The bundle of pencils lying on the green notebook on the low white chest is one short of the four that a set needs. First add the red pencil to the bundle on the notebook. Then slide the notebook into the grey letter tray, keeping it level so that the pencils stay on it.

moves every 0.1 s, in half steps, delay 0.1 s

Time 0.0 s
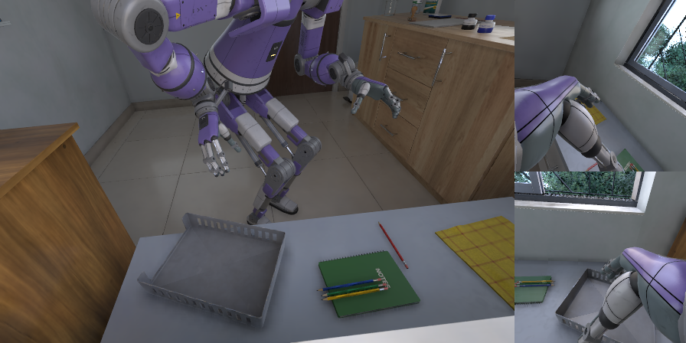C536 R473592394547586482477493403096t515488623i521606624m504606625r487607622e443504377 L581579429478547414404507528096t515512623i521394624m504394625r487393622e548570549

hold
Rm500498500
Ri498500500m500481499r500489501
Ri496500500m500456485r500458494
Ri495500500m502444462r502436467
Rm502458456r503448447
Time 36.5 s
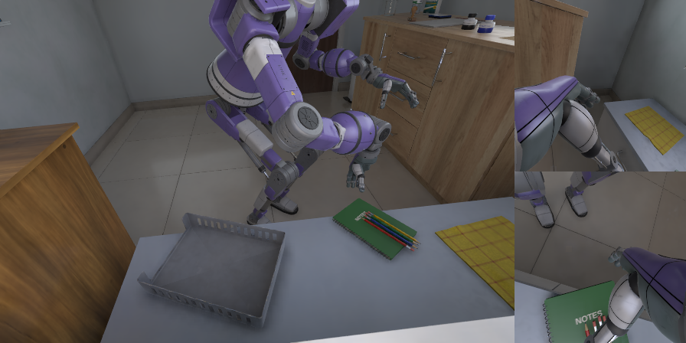C536 R570643411488579440508561579096t515464606i521630607m504631608r487631605e516567384 L623595475500564424400506505096t515512623i521394624m504394625r487393622e550567570

R506516555449482505500
R508518556446488502500
R509522552447494499500
R510538542455500497500
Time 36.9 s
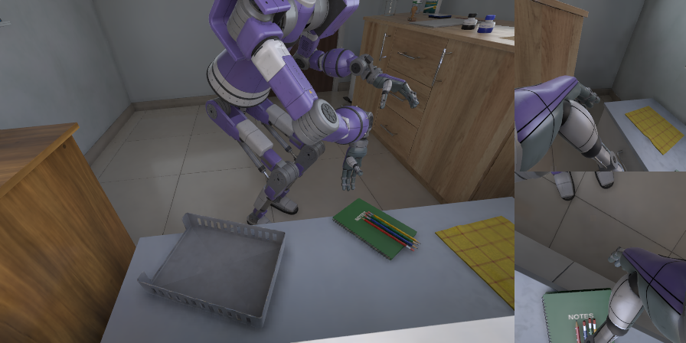C536 R572645422495549413498587549096t515464606i521630607m504631608r487631605e530572400 L623595475500564424400506505096t515512623i521394624m504394625r487393622e550567570

R507554529466502495500e515534603
R503562513478500496500e489536588
R500566500e480532569
R498560493498500501500e482524555
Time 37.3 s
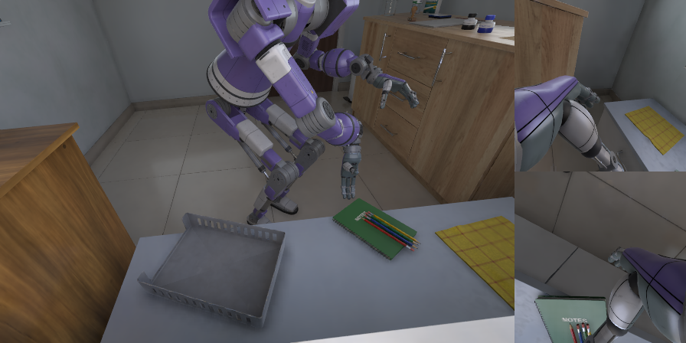C536 R574655426495527404501596527096t515464606i521630607m504631608r487631605e535578422 L623595475500564424400506505096t515512623i521394624m504394625r487393622e550567570

R497548495e488516545
R497528497500498500500
hold
R500502500
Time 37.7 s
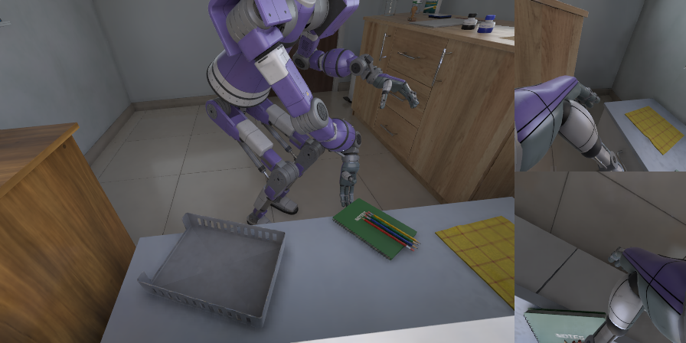C536 R574663425495526403501597526096t515464606i521630607m504631608r487631605e532582432 L623595475500564424400506505096t515512623i521394624m504394625r487393622e550567570

hold
R501500498t500503503i500497503m500497503r500497503
R505500487t500508507i500491507m500491507r500491507
R511500472t500512510i500487510m500488510r500487510e496502493
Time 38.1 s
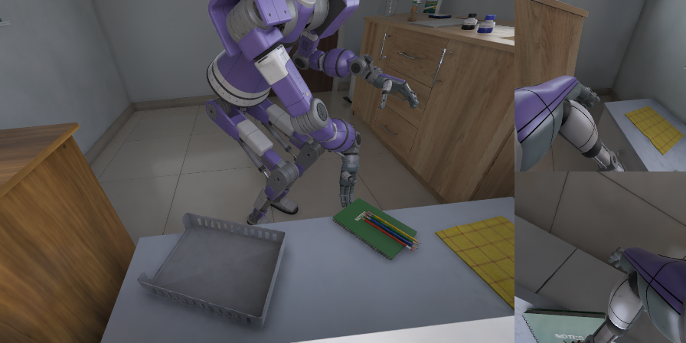C536 R574663425495526404501596526096t515465608i521628609m504629610r487629606e532582431 L623595475500564423400506505096t515512623i521394624m504394625r487393622e550567570

R513498464t500510508i500487509m500488509r500487509
R514498460t500508505i500488508m500488508r500488508
R516498461i500489507m500487507r500489507
R516498463t500504502i500489506m500488506r500489505
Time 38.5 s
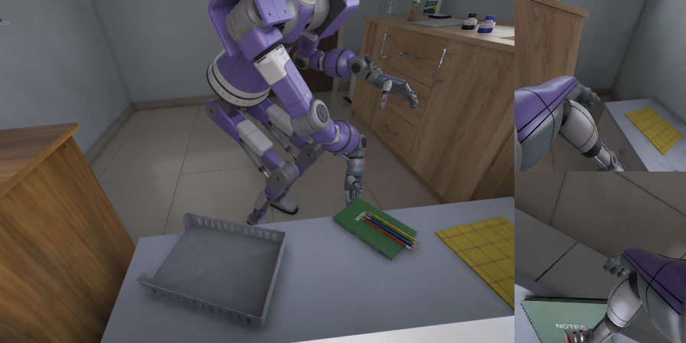C536 R577663417495526404500596526096t515477617i521613620m504614621r487613618e532582429 L623595475500564424400506505096t515512623i521394624m504394625r487393622e550567570

R512498468501500498500t500504502i500488504m500488503r500489503
R510498476t500506503i500488502m500489501r500489501
R509498482t500508504i500491501m500488500r500488500
R506500485t500509504i500490500m500488500r500488500
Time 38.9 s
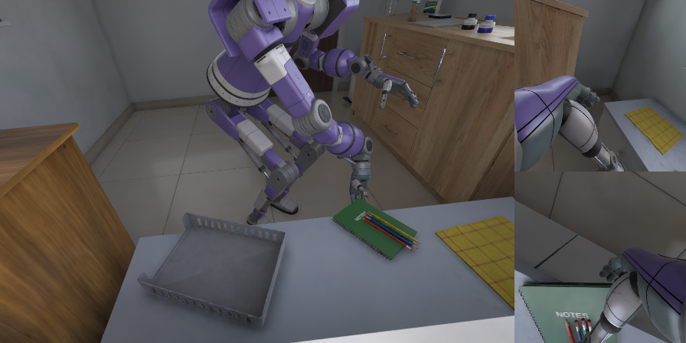C536 R580662411495526404501596526096t515483620i521597625m504599625r487599622e533581426 L623595475500564424400506505096t515512623i521394624m504394625r487393622e550567570

R503500490t500510503i500488500m500488500r500488500
R501500496t500510502i500489500m500488500r500488500
Rt500508501i500489500m500488500r500488500
Rt500510500i500490500m500490500r500494500
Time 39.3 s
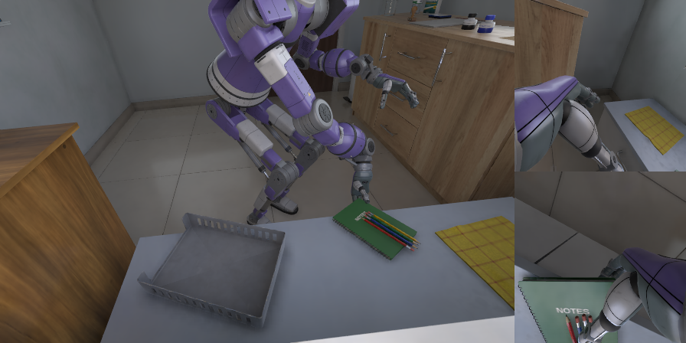C536 R580662409495526404501596526073t515495624i521584626m504583625r488584621e534580425 L623595475500564423400506505096t515512623i521394624m504394625r487393622e550567570

Rt500508500i500495500m500495500r500495500
Rt500504500i500495500m500495500r500495500
Rt500505500i500495500m500495500
Rt500505500i500495500m500495500r500495500
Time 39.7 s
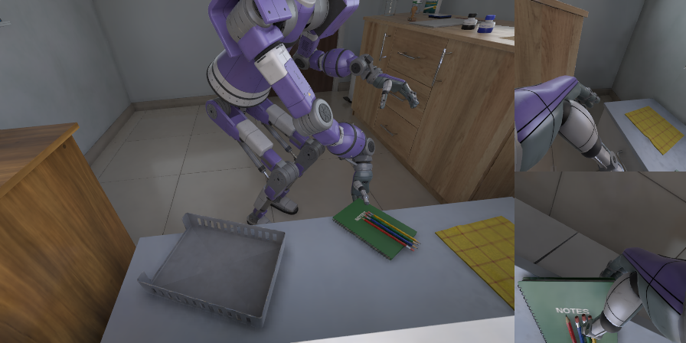C536 R580662409495526404501596526057t515503624i521576626m504575625r488576622e534580425 L623595475500564423400506505096t515512623i521394624m504394625r487393622e550567570

Rt500505500i500494500m500495500r500495500
Rt500505500i500494500m500495500r500495500
Rt500506500i500494500m500495500r500495500
Rt500506500i500494500m500495500r500495500
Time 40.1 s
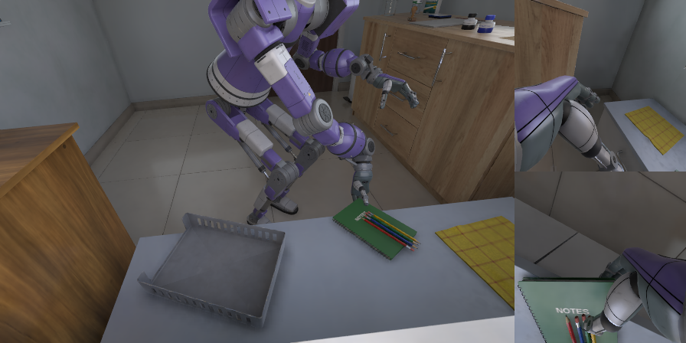C536 R580662409495526404501596526043t515510624i521568626m504568625r488570622e534580425 L623595475500564423400506505096t515512623i521394624m504394625r487393622e550567570

Rt500506500i500494500m500495500r500495500
Rt500507500i500494500m500495500r500495500
Rt500507500i500494500m500495500r500495500
Rt500507500i500494500m500495500r500495500
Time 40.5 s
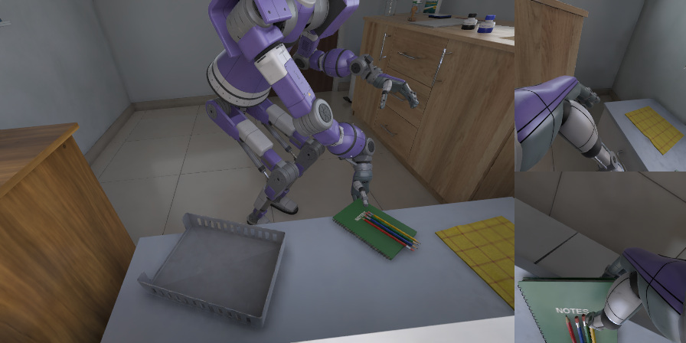C536 R580662409495526404501596526029t515518625i521561626m504562625r488564622e534580425 L623595475500564424400506505096t515512623i521394624m504394625r487393622e550567570

Rt500507500i500494500m500495500r500495500
Rt500506500i500494500m500495500r500495500
Rt500507500i500494500m500495500r500495500
Rt500507500m500495500r500495500
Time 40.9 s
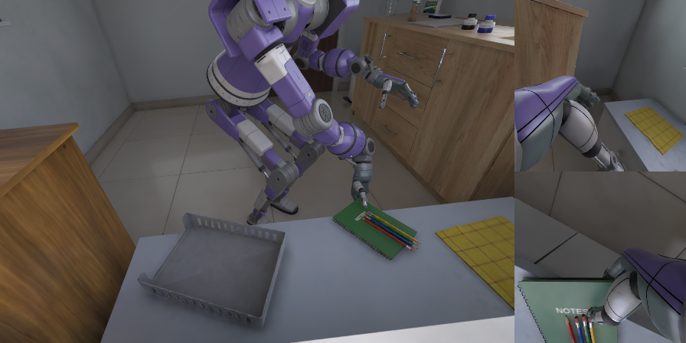C536 R580662409495527404501596526015t515525625i521555626m504556625r488558622e534580425 L623595475500564424400506505096t515512623i521394624m504394625r487393622e550567570

Rt500507500i500498499m500495500r500495500
Rt500509498i500491497m500498499r500493500
Rt502523492i499484494m500496497r500493500
Rt504537484i498479490m500493495r501495498
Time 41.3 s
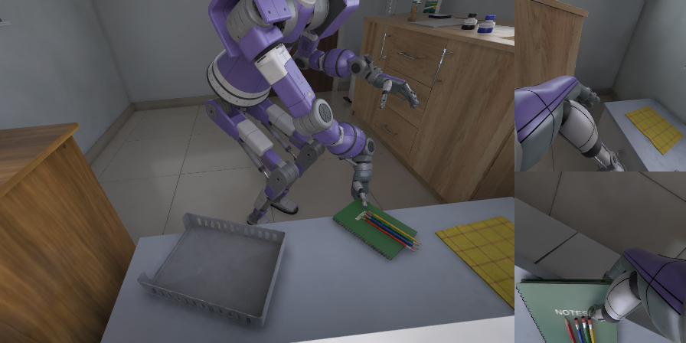C536 R580662409495526404501597526010t515526625i521551626m504552625r487552622e534580425 L623595475500564423400506505096t515512623i521394624m504394625r487393622e550567570

Rt505541482i497480490m500492495r501494497
Rt505539482r501493497
Rt504538483i497479490r501494497
Rt504537484r502493497
hold
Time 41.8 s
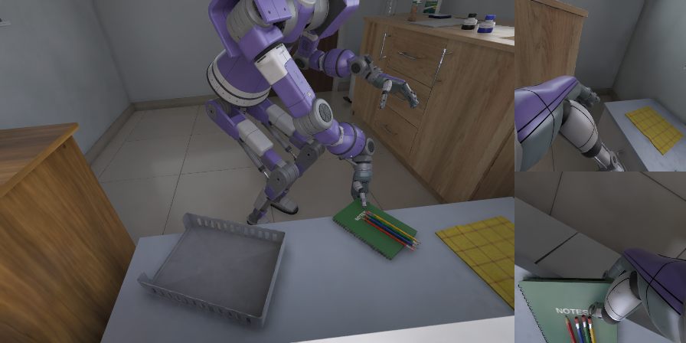C536 R580662409495526404501597526007t515529624i522551626m503552624r487552623e534580425 L623595475500564424400506505096t515512623i521394624m504394625r487393622e550567570

hold
R499496502496500501500
R501492504489500501500
R501490504487500501500
R501486504487500501500
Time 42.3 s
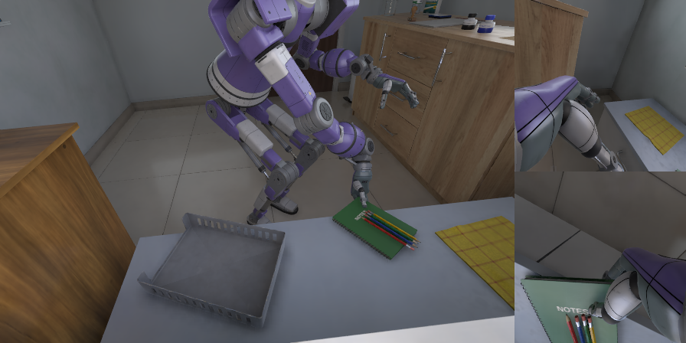C536 R580661409495521402500598521007t516529624i522551626m503551624r488551622e535580428 L623595475500564424400506505096t515512623i521394624m504394625r487393622e550567570

R499486502485498502500
R501486502485498502500
R499482502485500502500t502537483i497477489m501494497
R501476502484500500500
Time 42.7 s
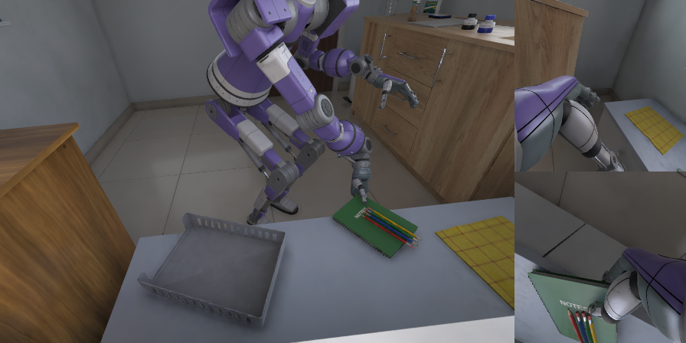C536 R580658410496511401499599511006t517529624i522551626m503551623r488549622e536579433 L623595475500564424400506505096t515512623i521394624m504394625r487393622e550567570

R500472500484500500500
R500470500483500502500
R501468498483500502500
R500470500483500502500
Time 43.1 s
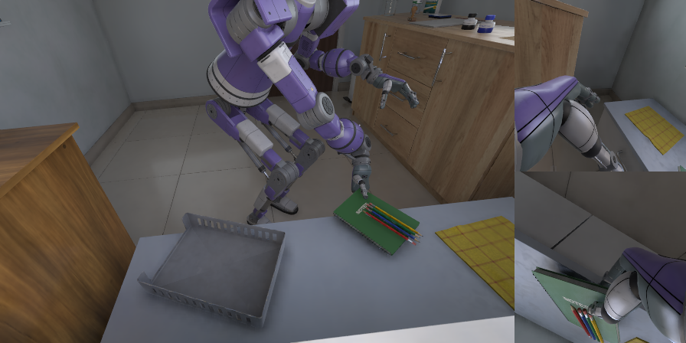C536 R580652410496500400498600500007t517529625i521551626m504550623r488549621e537579434 L623595475500564424400506505096t515512623i521394624m504394625r487393622e550567570

R498482499
hold
Ri498478489m501495499r500497498
hold
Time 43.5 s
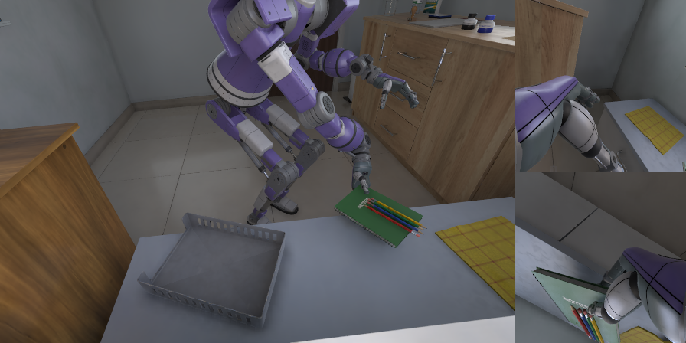C536 R580648410496494400497600494007t517529625i521551626m504550623r488549621e538579435 L623595475500564424400506505096t515512623i521394624m504394625r487393622e550567570

R500494500496500501500e494504507
R500478500493500502500e491506496
R497462497492500506500e485508478
R484452483490498508500e476510450
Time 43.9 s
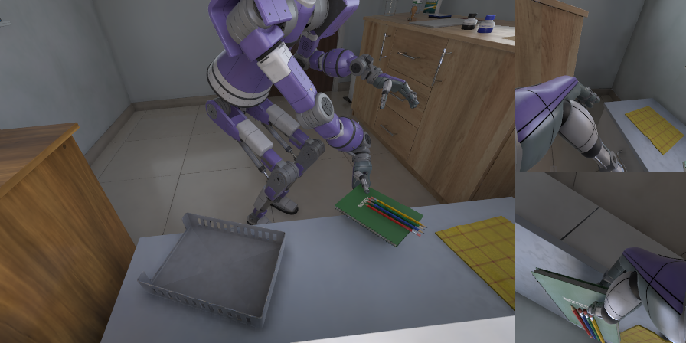C536 R580645410496492400496600492007t516529625i521551626m504551624r488549621e536580432 L623595475500564423400506505096t515512623i521394624m504394625r487393622e550567570

R467452469490496508500e460514430
R450466454493496504500t501537483e442518423
R440482445496496501500e430516426
R435490442496494501500e430508428
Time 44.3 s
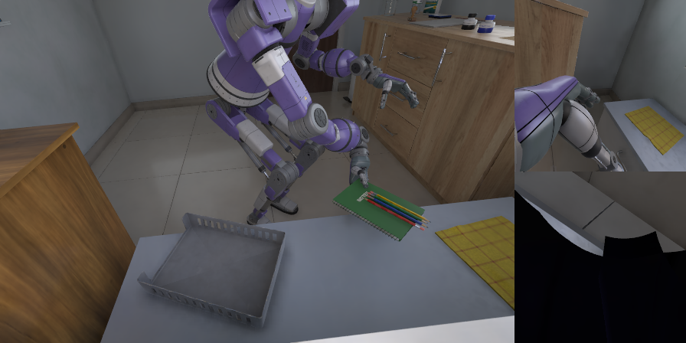C536 R574637404499488401492599488007t516529624i521551626m504551624r488549621e528583420 L623595475500564423400506505096t515512623i521394624m504394625r487393622e550567570

R438492443496492501500e437498432
R436492442496494499500
R435492440496494499500
R438492443496494501500
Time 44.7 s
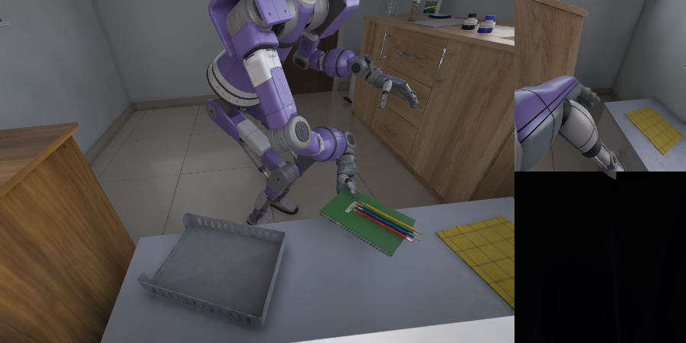C536 R560635391504488401492599487007t516529624i521551626m504551624r488549621e512583404 L623595475500564423400506505096t515512623i521394624m504394625r487393622e550567570

R438492443496494501500
R436492442496494499500
R435492442498494499500
R435492440498494501500e440464451
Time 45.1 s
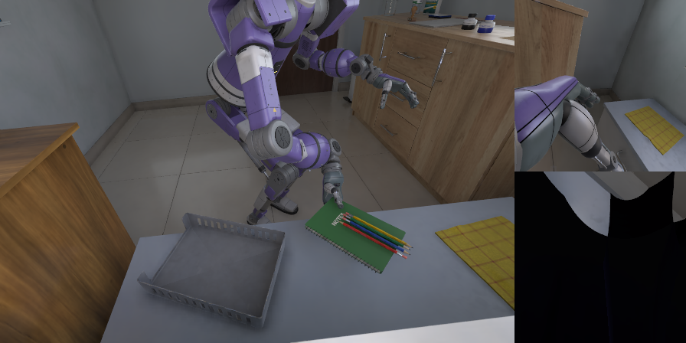C536 R547634379509487401493599486007t516529624i521551626m504551624r488549621e498579392 L623595475500564423400506505096t515512623i521394624m504394625r487393622e550567570

R435492442496494501500e441462456
R433490449496492499500e439462464
R427492462498492499500
R420492481498492499500
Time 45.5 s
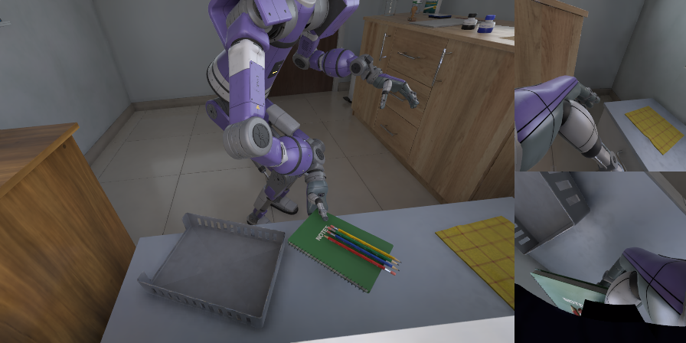C536 R532632367514487402493599485007t516529624i521551626m504551624r488549621e485571383 L623595475500564423400506505096t515512623i521394624m504394625r487393622e550567570

R420494506496492499500
R419494524496492501500
R420494537498494501500
R421496541498494499500
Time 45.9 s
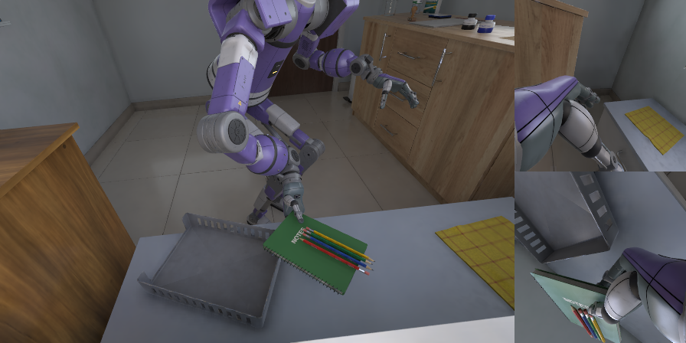C536 R515631367521486403494599485007t516529624i521551626m504551625r488549621e472565381 L623595475500564423400506505096t515512623i521394624m504394625r487393622e550567570

R425496541496494499500e465492507
R425496542498492499500e467492508
R425496541498492499500e466492510
R423496540498494499500e467494514
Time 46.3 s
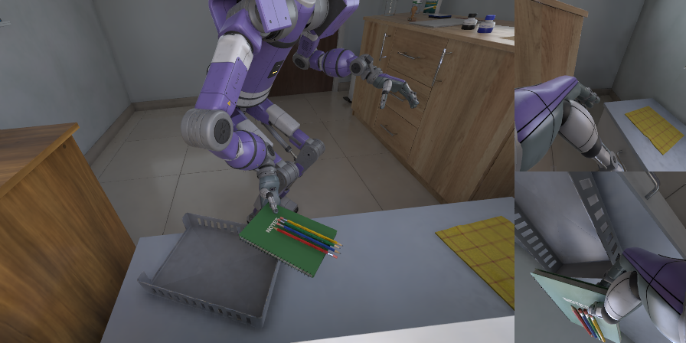C536 R499630376526487404495599485007t516529624i521551626m504551625r488549621e463563382 L623595475500564423400506505096t515512623i521394624m504394625r487393622e550567570

R423496540496494499500
R425496541496492499500e459496522
R423496542498492499500e451494529
R421496535498494499500e454490527
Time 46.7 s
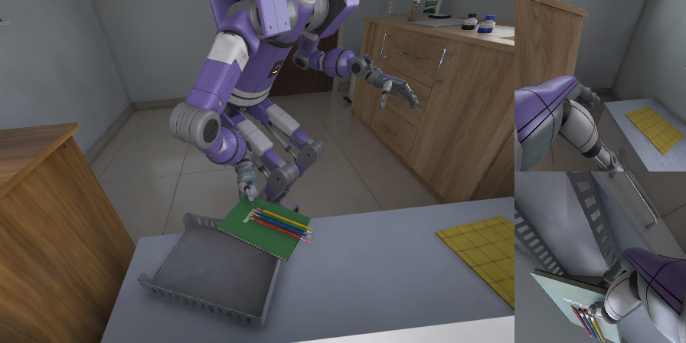C536 R482629385531486406496599484007t516529624i521551626m504551625r488549621e455561386 L623595475500564424400506505096t515512623i521394624m504394625r487393622e550567570

R420496531498494499500e461490523
R416496522498492499500e461486521
R415498511498492499500t500537483r501497499e464482518
R414498498498492499500
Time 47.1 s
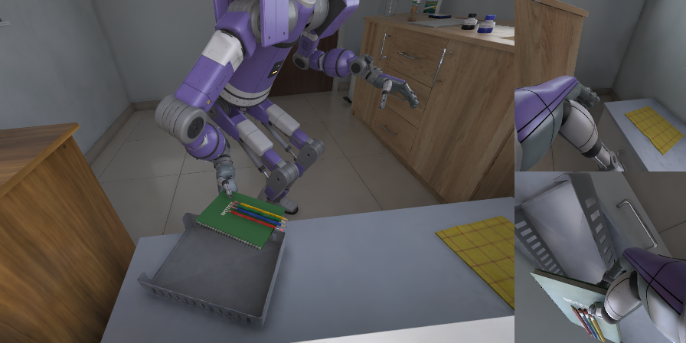C536 R463629392537486408497599484007t516529624i521551626m504551625r488549621e444558392 L623595475500564423400506505096t515512623i521394624m504394625r487393622e550567570

R414500490498492499500
R417500487498492499500
R415500486498494499500
R413500486498494499500
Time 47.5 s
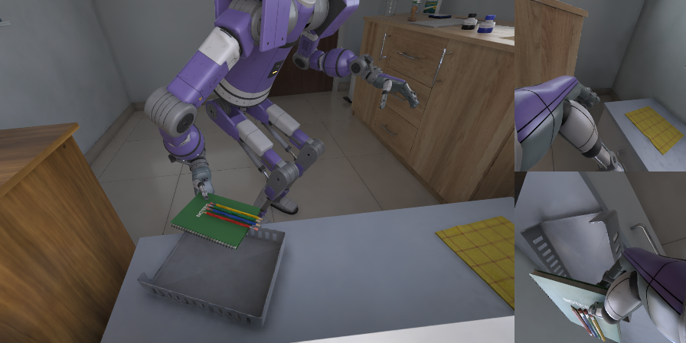C536 R447629391542486410498599484007t515529624i521551626m504551625r488550621e440556394 L623595475500564424400506505096t515512623i521394624m504394625r487393622e550567570

R413500486500494500500
R417498487500494500500
R417498487498494499500
R415500486498494499500
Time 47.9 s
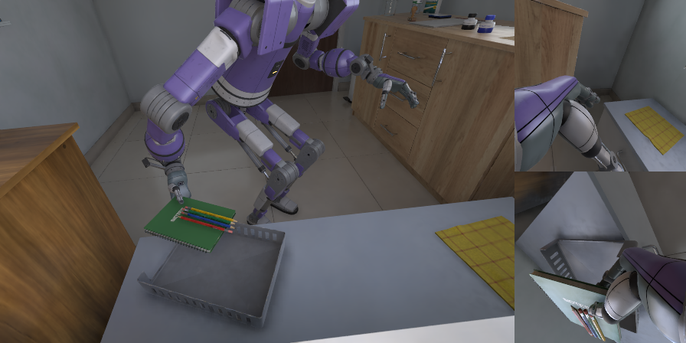C536 R428629388547486413499599484007t515529624i521551626m504551625r488550622e437555398 L623595475500564424400506505096t515512623i521394624m504394625r487393622e550567570

R419500485498494499500
R431498488498494499500
R449498491
R472500495
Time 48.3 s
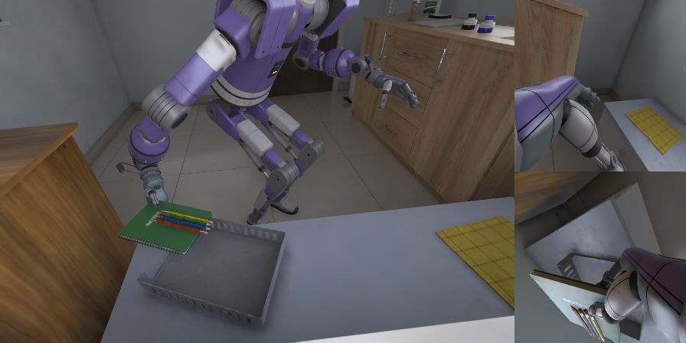C536 R411629385553486416500599483007t515529624i521551626m504551625r488550622e433559408 L623595475500564423400506505096t515512623i521394624m504394625r487393622e550567570

hold
hold
hold
Rt502537483i498479490r500496498
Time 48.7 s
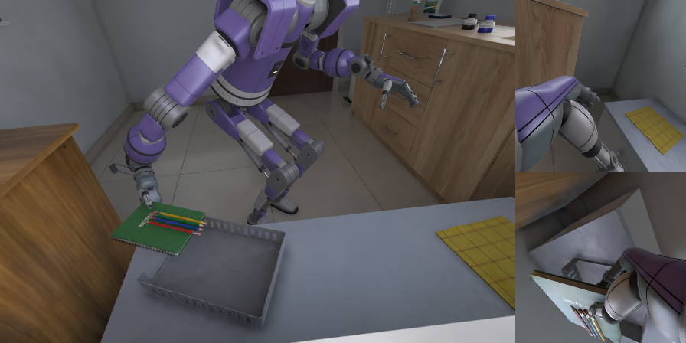C536 R408629385552486416500599484007t515529624i521551626m504551625r488550622e432559411 L623595475500564424400506505096t515512623i521394624m504394625r487393622e550567570

R500508500e498506499 L500512500e492516492
R499524502500500500500e493514502 L500530500e485538486
R499540502e490528508 L500544500e484552483
R500546500e492536514 L500550500e486552484
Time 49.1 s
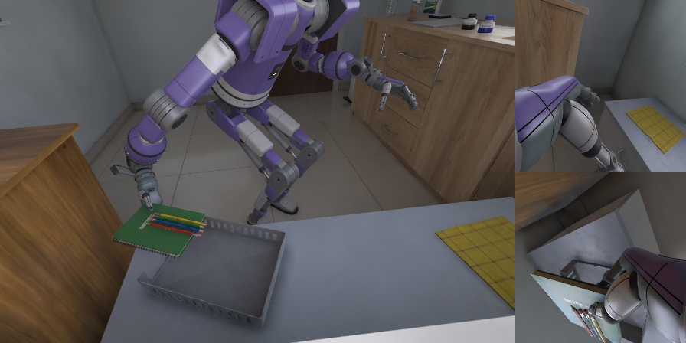C536 R408632385552487416499599484007t515529624i521551626m504551625r487550621e432561411 L623598475500564424400506505096t515512623i521394624m504394625r487393622e548571569

R500550500e495542517 L502552501e488552484
R500548500e498542516 L502548501e489550487
R500538500e497536505 L500536500e490546489
R501520498e495520503 L500518500e492532492
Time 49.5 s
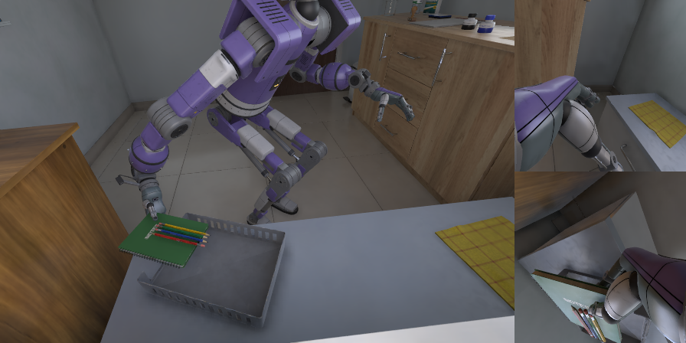C536 R408643385552487416499599484007t515529624i521551626m504551625r487550621e430570415 L623609475500564424400506505096t515512623i521394624m504394625r487393622e545582566

Re495504505 L500504500e493514494
hold
hold
L500502500
